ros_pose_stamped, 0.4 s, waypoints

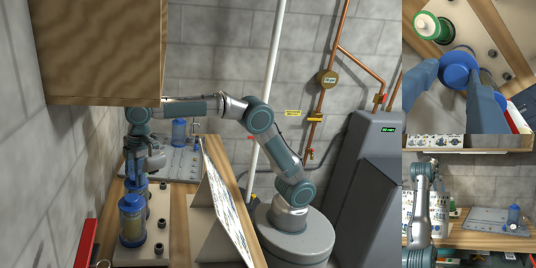R 501 402 189, 0 0 -100, -90 44 0, 53. Base. Camera 51 1014 720, 34 -84 -42, -91 -40 7
pose: {position: {x: 0.5010, y: 0.4024, z: 0.1890}, orientation: {x: -0.530, y: 0.848, z: -0.001, w: 0.001}}
gripper: {position: 0.0533}
base: {forward: 0.0000, left: 0.0000, turn_left: 0.000}

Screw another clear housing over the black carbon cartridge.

pose: {position: {x: 0.4969, y: 0.3991, z: 0.1907}, orientation: {x: -0.524, y: 0.852, z: 0.004, w: 0.013}}
base: {forward: 0.0000, left: -0.0001, turn_left: -0.001}
